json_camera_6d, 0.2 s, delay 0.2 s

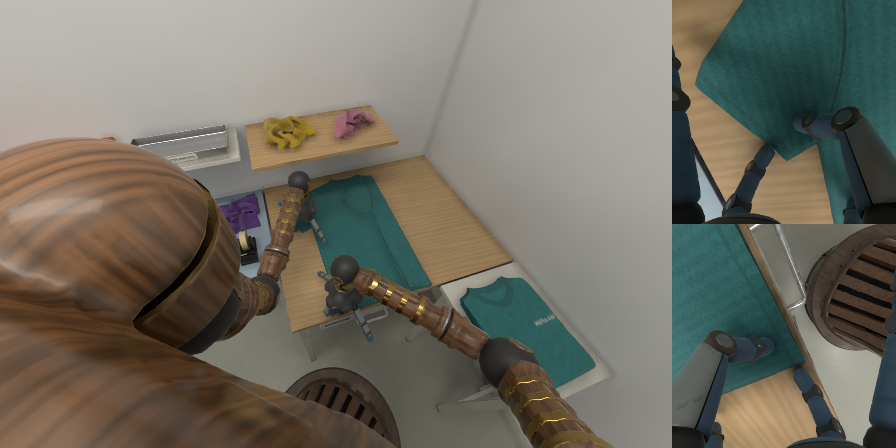R 26 297 909, 0 61 79, -80 48 -36, 44, tips 0 -32 179, 146 0 158, 0 31 179, -146 0 158. L -156 1 1138, -8 55 83, 67 -59 45, 42, tips 0 30 178, 146 0 158, 0 -32 178, -146 0 158. Base. Head 35 52. Camera 1699, 0 -61 -79
{"right": {"position": [0.026, 0.297, 0.909], "rotation": [0.602, 0.632, -0.489, -0.799, 0.480, -0.363], "gripper": 0.044, "thumb": [0.000, -0.032, 0.179], "index": [0.146, 0.000, 0.158], "middle": [0.000, 0.031, 0.179], "ring": [-0.146, 0.000, 0.158]}, "left": {"position": [-0.156, 0.001, 1.138], "rotation": [-0.738, -0.595, 0.318, 0.670, -0.590, 0.450], "gripper": 0.042, "thumb": [0.000, 0.030, 0.178], "index": [0.146, 0.000, 0.158], "middle": [0.000, -0.032, 0.178], "ring": [-0.146, 0.000, 0.158]}, "base": [0.000, 0.000, 0.000], "head": [0.610, 0.909]}

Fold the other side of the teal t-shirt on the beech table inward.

{"right": {"position": [0.027, 0.299, 0.911], "rotation": [0.601, 0.632, -0.489, -0.799, 0.479, -0.364], "gripper": 0.019, "thumb": [0.000, -0.020, 0.174], "index": [0.139, 0.000, 0.164], "middle": [0.000, 0.014, 0.171], "ring": [-0.137, 0.000, 0.164]}, "left": {"position": [-0.157, 0.003, 1.141], "rotation": [-0.737, -0.596, 0.319, 0.670, -0.585, 0.457], "gripper": 0.013, "thumb": [0.000, 0.017, 0.172], "index": [0.137, 0.000, 0.165], "middle": [0.000, -0.012, 0.170], "ring": [-0.137, 0.000, 0.166]}, "base": [0.000, 0.000, 0.001], "head": [0.609, 0.909]}
